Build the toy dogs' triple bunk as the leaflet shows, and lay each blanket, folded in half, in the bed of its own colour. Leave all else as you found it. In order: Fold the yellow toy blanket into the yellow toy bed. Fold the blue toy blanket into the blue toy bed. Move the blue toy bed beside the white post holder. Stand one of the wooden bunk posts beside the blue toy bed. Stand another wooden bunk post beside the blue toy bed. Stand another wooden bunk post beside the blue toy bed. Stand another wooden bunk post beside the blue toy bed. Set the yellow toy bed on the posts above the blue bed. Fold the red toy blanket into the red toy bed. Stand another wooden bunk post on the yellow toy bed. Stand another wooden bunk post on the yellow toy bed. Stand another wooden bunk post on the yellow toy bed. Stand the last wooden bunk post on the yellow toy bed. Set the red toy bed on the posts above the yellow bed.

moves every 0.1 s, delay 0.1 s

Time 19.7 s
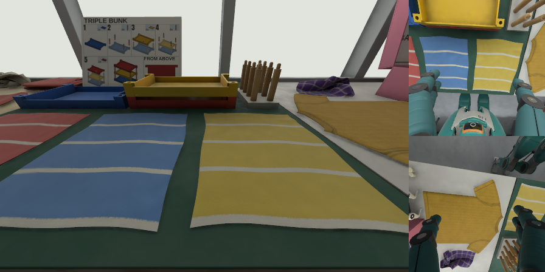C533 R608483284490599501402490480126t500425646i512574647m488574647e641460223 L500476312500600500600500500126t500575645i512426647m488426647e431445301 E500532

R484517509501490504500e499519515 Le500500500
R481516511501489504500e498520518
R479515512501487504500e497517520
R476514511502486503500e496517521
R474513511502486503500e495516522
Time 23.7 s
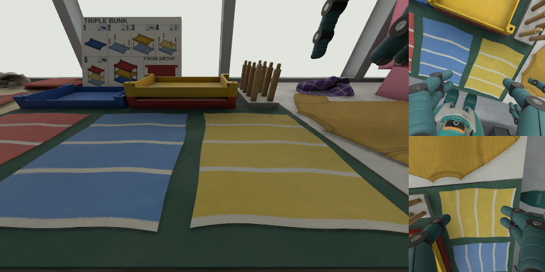C533 R545500298500600500496500400088t500444646i512549647m488549647e615458280 L501478310500600501595500530088t500556646i512451647m488451647e428434298 E500532

R500505500t500509500i500488500m500488500e501500499 L501508496500486500500t500492500i500511500m500511500
R500506499t500509500i500495500m500495500 L502509496500486500500t500491500i500510500m500510500
R500507500t500509500i500495500m500495500 L502511496500485500500t500491500i500505500m500505500
R500507500t500509500i500497500m500497500 L502511496500485500500t500491500i500504500m500504500
R500507500t500502500i500499500m500499500 L502512496500485500500t500490500
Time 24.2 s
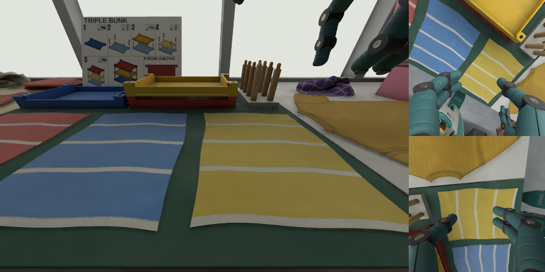C533 R545503298500600500496500400062t500457646i512536647m488536647e616458280 L501483308500600501584500555062t500544646i512465647m488465647e428435298 E500532

R500507500t500508499i500492499m500492499 L502514496500485500500t500494499i500507499m500507499
R500508500t500503500i500498500m500498500 L503515496499485500500t500498500i500501500m500501500
R500509500t500502500i500499500m500499500 L503516496499485500500t500498500i500499500m500499500
R500510500t500502500i500502500m500502500 L503516496500485500500
R500510500 L503517496500485500500
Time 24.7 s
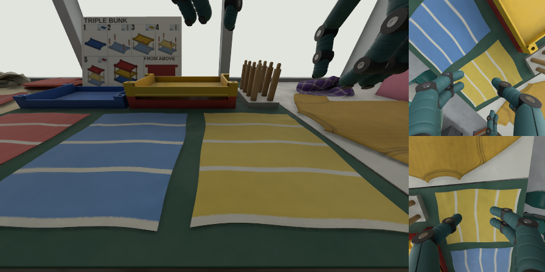C533 R545507298500600500496500400050t500464646i512532647m488532647e616460280 L503491305499600500564501577050t500536646i512469647m488469647e429437299 E500532

R500510500 L503517496500486500500
R501510500 L503518495500486500500
R501510500 L503518495500486500500
R500510500 L503519496500486500500
R499511500 L504519496500487500500
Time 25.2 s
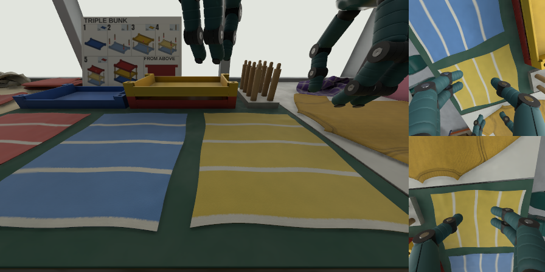C533 R545513298500600500496500400050t500466645i512533647m488533647e617463279 L504500303499600500541501591050t500534646i512467647m488467647e430440300 E500532

R500511500 L504520496500487500500
R500511500 L504523496500487500500
R500513500 L506528496500488500500
R500516500 L507533497500489499500
R500516501 L507534497500490499500
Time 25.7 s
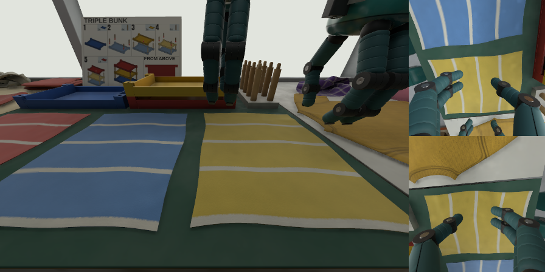C533 R545519298500600500496500400050t500466645i512533647m488533647e617467279 L507513301499600499517501599050t500534646i512467647m488467647e433446302 E500532

R500514500 L506531497500491500500
R500509500 L504519498500494500500
hold
R500500500
hold
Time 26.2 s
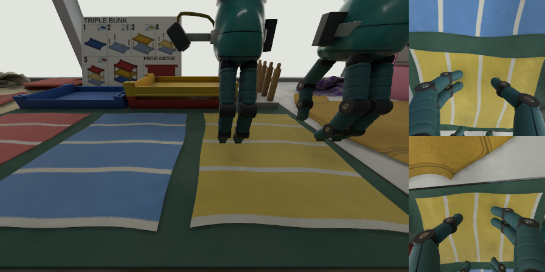C533 R545525298499600500496500400050t500466645i512533647m488533647e617470279 L510526300500600499503501600050t500534646i512467647m488467647e436453303 E500532

hold
R500502500500500499500 L501502500
R500505500 L500505500
R500507500 L500506500
R500508500 L500507500
R500508500 L500507501
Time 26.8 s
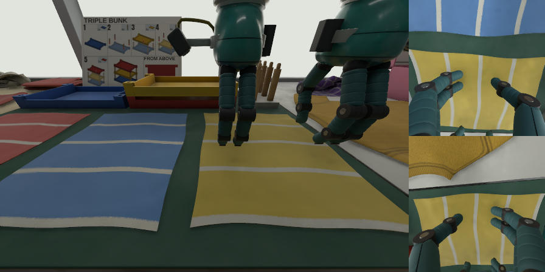C533 R545527298500600500496500400050t500466645i512533647m488533647e617471279 L510527300500600499503501600050t500534646i512467647m488467647e436454303 E500532

R500508500 L500507501
R500508500 L500507501
R500507500 L500507500
R500506500 L500506500
R500506499 L500505500
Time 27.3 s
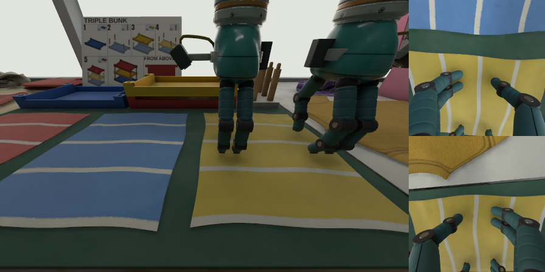C533 R545531298500600500496500400050t500466645i512533647m488533647e617473279 L510531300500600499503501600050t500534646i512467647m488467647e437457303 E500532

L500504500
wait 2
R501501501t500504500i500496500m500496500 L500503500t500495500i500504500m500504500
R501502501t500505500i500495500m500495500 L500502500i500505500m500505500
Rt500505500 Lt500495500
Rt500505500i500495500 Lt500494500i500505500m500505500
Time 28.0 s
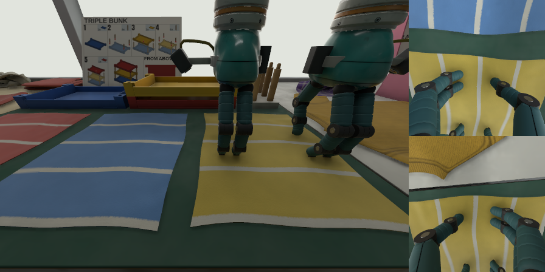C533 R545533298500600499496499400046t500468646i512532646m488532646e617474279 L510532300500600499503501600047t500532646i512468647m488468647e437457303 E500532

Rt500505500i500495500m500495500 Lt500494500i500505500m500505500
Rt500505500 Li500505500m500505500
Rt500505500m500495500 Lt500493499i500505500m500505500
Rt500505500i500499500m500495500 Lt500493499i500505500m500505500
Rt500505500m500495500 Lt500493499i500505500m500506500
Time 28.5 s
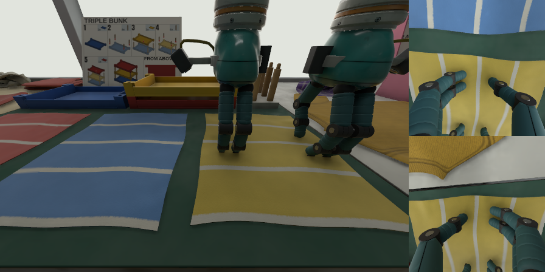C533 R545533298500600499496499400038t500475646i512531647m488529647e617474279 L510532300500600500503500600038t500528646i512474647m488473647e437457304 E500532

Rt500505500 Lt500494500i500505500m500506500
Rt500505500m500499500 Lt500495500i500506500m500506500
R500502502501500500500t500505500 Lt500495500m500506500
Rt500505500 Lt500495500i500506500m500502500
Rt500505500m500499500 Lt500495500i500506500m500502499
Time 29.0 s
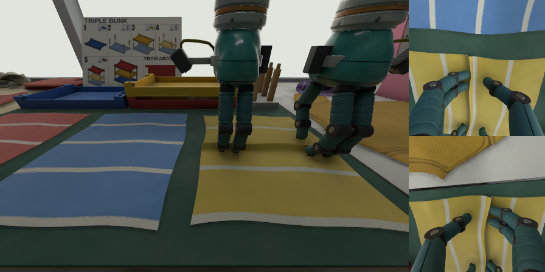C533 R545533298500600499496499400030t500483646i512531647m488530647e617474279 L510532300500600499504501600024t500519646i512479647m488476647e437457304 E500532

Rt500505500 Lt500495500i500506500
Rt500505500 Lt500495500i500507499
Rt500506500 Lt500495500i500502499
Rt500506500 Lt500495500
Rt500506500 Lt500495500
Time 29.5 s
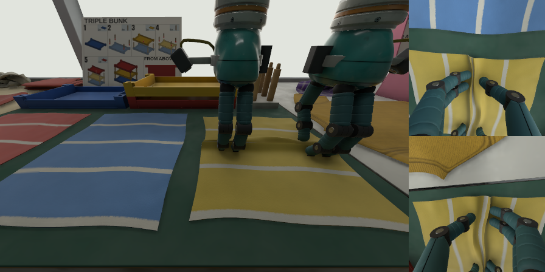C533 R545533298500600499496499400024t500490646i512531647m488530647e617474279 L510532300500600499503501600015t500512646i512482647m488478647e437457304 E500532

Rt500506500m500499500 Lt500495500i500501500
Rt500505499 Lt500494500
Rt500513493i500489498m500489498 Lt500494500
Rt500524485i500479494m500479494 Lt500495499
Rt500528479i500473491m500473491 Lt500487493i500511496m500510497
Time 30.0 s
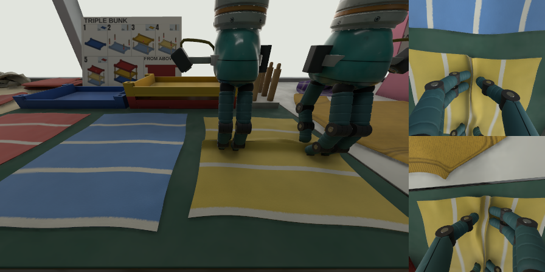C533 R545533298500600500496500400014t500498645i512529646m488529647e617474279 L510532301500600500503500600010t500507647i512481647m488478647e437457303 E500532

Rt500520486i500480493m500479492 Lt500476485i500520492m500520493
Rt500514490i500484494m500483494 L499502500t500472479i500526488m500525490
R501501500 Lt500476483i500523490
Rt500514489i500484494m500483494 Li500523490m500519492
hold
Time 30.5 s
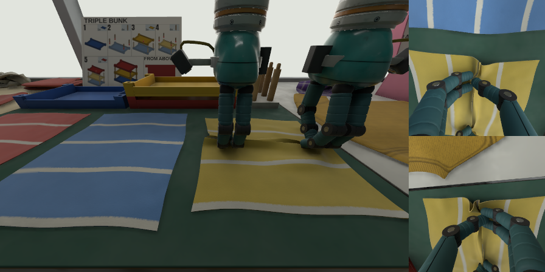C533 R545533299500600500496500400000t500511639i512515643m488516644e617474279 L510532300500600499503501600000t500498643i512486645m488486644e437457303 E500532

hold
Rm500483493
Rt500516487i500485494
Rt500515487
hold
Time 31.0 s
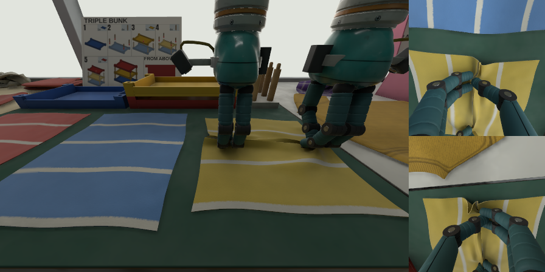C533 R545533298500600500496500400000t500512639i512513643m488514644e617474279 L510532300500600499503501600000t500499643i512486645m488486644e437457304 E500532

R501502500 L499500501
R501499500m500483493 L499496501
R501495500 L499493500
R501491500 L499490500
R500488500t500513489 L500488500t500477483
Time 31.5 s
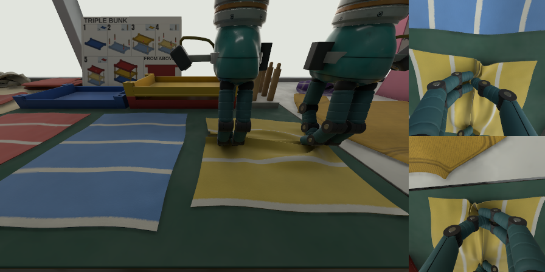C533 R545531298500600500496500400000t500513638i512510643m488509642e617473279 L510531300500600499503501600000t500498642i512486645m488486644e436457303 E500532

R500488501i500487495 L500489499i500523490
R500488501 L500489499
R500488500 L500488500
R500488500 L500488500
R500488500e500490501 L500489500
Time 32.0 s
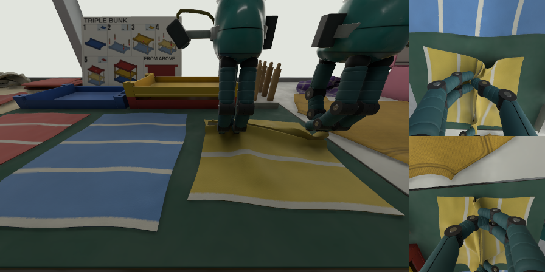C533 R545525298500600500496500400000t500512638i512510643m488508642e617470279 L510524300500600499503501600000t500498642i512486645m488487644e436453303 E500532

R500489501t500507493i500490496m500491497 L500490500
R500490501t500501496i500495498m500497499 L500491499
R500492500t500496500i500500501m500502501 L500493500
Rt500491503i500506502m500507503 L500496500
Rt500487506i500511504m500512504
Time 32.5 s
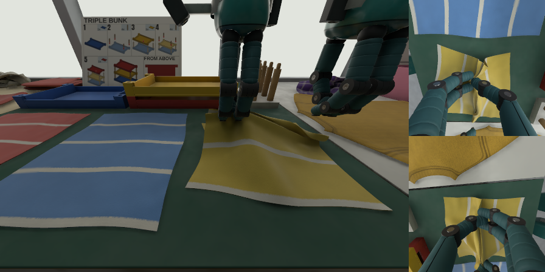C533 R545519299500600500496500400000t500510638i512509643m488508642e617466279 L510519300500600499504501600000t500498642i512486645m488487644e435450303 E500532

Rt500487506m500512504
Ri500510503m500512503
Rt500496501i500502500m500504501
Rt500512492i500490496m500491496
Rt500497502i500497501m500497501
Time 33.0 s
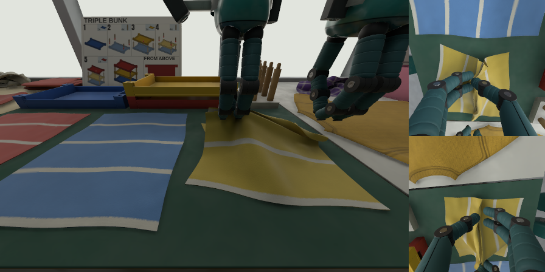C533 R545519299500600500496500400005t500497644i512519646m488519646e617466279 L510519300500600499503501600000t500498642i512486645m488487644e435450303 E500532

hold
Rt500491505i500500502m500500502
Ri500496501m500497501
Ri500495500m500495500
Rt500501500i500494500m500494500
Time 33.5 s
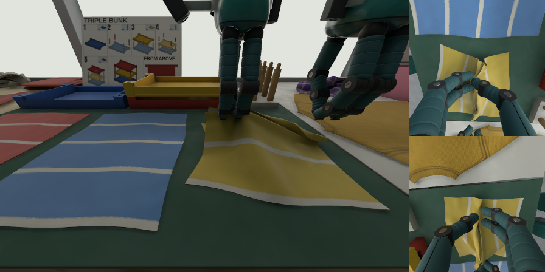C533 R545519299500600500496500400003t500494645i512515647m488514647e617466279 L510519300500600499503501600000t500498642i512486645m488487644e435450303 E500532

Rt500501500i500494499m500494499
Ri500494499m500494499
Ri500495500m500495500
Rt500511495i500492497m500492497
Rt500522487i500484492m500484492
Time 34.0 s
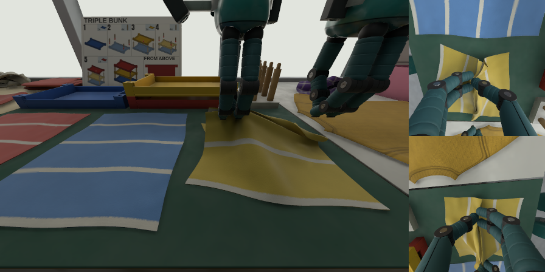C533 R545519299500600500496500400000t500495645i512506646m488507646e617466279 L510519300500600499503501600000t500498642i512486645m488487644e435450303 E500532

Rt500523485i500482490m500482490
Rt500516490i500487493m500487493
Rt500508495i500493496m500493496
Rt500501499i500498499m500498499
Rt500497501i500502501m500502501
hold
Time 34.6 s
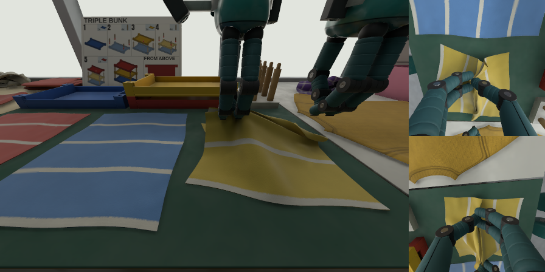C533 R545519299500600500496500400000t500498643i512504645m488505645e617466279 L510519300500600499503501600000t500498642i512486645m488487644e435450303 E500532

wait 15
Ri500499500
hold
Rt500501500
Rt500499501i500501500
Rt500488502i500511501m500511501
Rt500474502i500519501m500524501
Rt500469500i500525500m500528500
Rt500477500i500522500m500521500
hold
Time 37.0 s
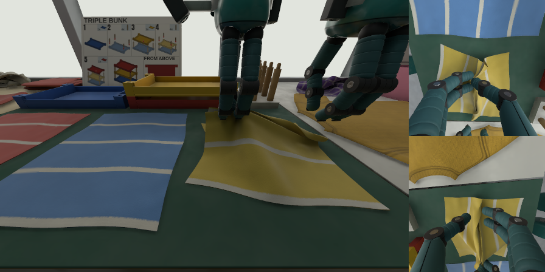C533 R545519299500600500496500400030t500475646i512521647m488524647e617466279 L510519300500600499503501600000t500498642i512486645m488487644e435450303 E500532

Rt500495500
hold
hold
hold
R500501500
hold
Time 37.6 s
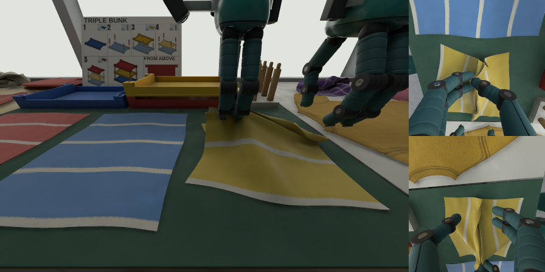C533 R545519299500600500496500400055t500463646i512535647m488535647e617466279 L510519300500600499503501600000t500498642i512486645m488487644e435450303 E500532

R500501500
R500501500
R500501500
R500501500
R500502500
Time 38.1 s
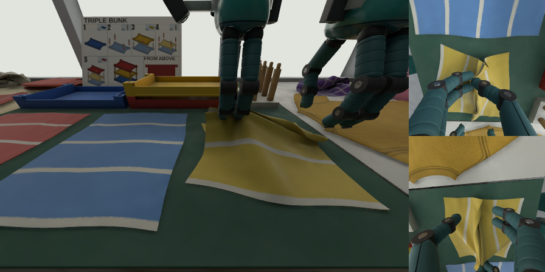C533 R545519299500600500496500400055t500463646i512535647m488535647e617466279 L510519300500600499503501600000t500498642i512486645m488487644e435450303 E500532

hold
R500501499
R500501499
R500501500
R500501500
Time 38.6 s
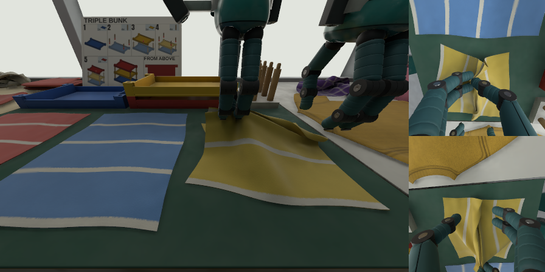C533 R545520298500600500496500400055t500463646i512535647m488535647e617467279 L510519300500600499503501600000t500498642i512486645m488487644e435450303 E500532

R500502500
hold
hold
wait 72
R500500503500499500500 L500504497
R501499507 L500508493500499500500
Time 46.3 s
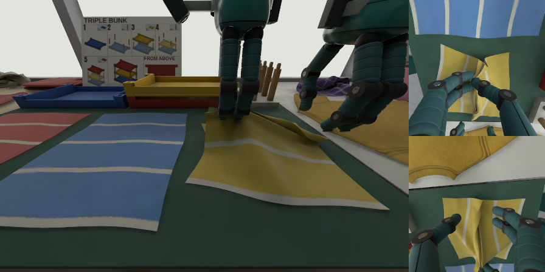C533 R545521299500600500496500400055t500463646i512535647m488535647e617467279 L510519300500600499503501600000t500498642i512486646m488487644e435450303 E500532

R501498510500499500500 L500511490
R501498511500498500500 L500511489500499500500
R501498510 L500512489500498500500
R501498510500499500500 L500512489
R501498510500499500500 L500511490500499500500
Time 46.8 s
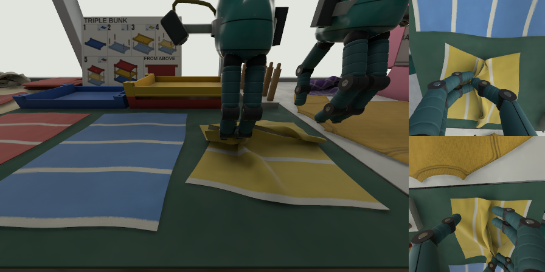C533 R545520304500600500499500400055t500463646i512535647m488535647e616467280 L510525294500600500501500600000t500498642i512486646m488487644e436453303 E500532

R500498508500498500500 L501509492500499500500
R500499505 L500505495
hold
hold
L500500500
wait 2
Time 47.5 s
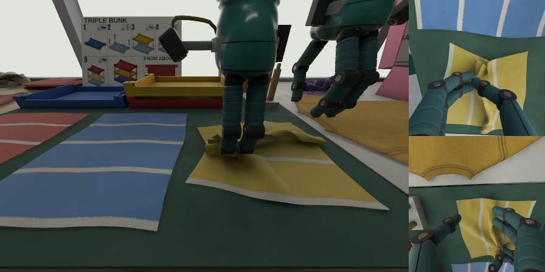C533 R545519307500600500501500400055t500463646i512535647m488535647e615467281 L510528291500600500500500600000t500498642i512486646m488487644e437455303 E500532

hold
Lt500477483
R500501502t500508500i500492500m500492500 Lt500480485i500521490m500516493
R501502505t500503499i500498499m500498499 Lt500496495i500510496m500507498
R501504507t500513497i500490498m500490498 Lt500517502i500496500m500495501
R501505509t500505500i500495500m500495500 Lt500526503i500490501m500489502
R501506509 Lt500527504i500487502m500487503
R501508508t500502501i500497501m500497501 Lt500515502i500491501m500492502
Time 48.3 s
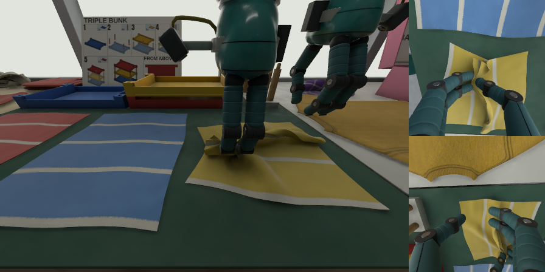C533 R546521310500600500501500400037t500473644i512527646m488527646e614468282 L510528291500600500500500600010t500511644i512484645m488483645e437455303 E500532

R501508507t500510497i500492498m500492498 Lt500505500i500497500
R501508506t500502500i500498500m500498500
R501506504t500506499i500495499m500495499 Lt500499500
R501503501t500497502i500502501m500502501
hold
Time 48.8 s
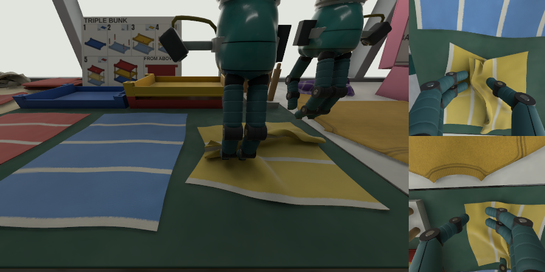C533 R546525313500600500501500400028t500478644i512522646m488522646e614470282 L510528291500600500500500600032t500526645i512476646m488476647e437455303 E500532

R500500500
Rt500498500
L500495501
L500483501
L499476502
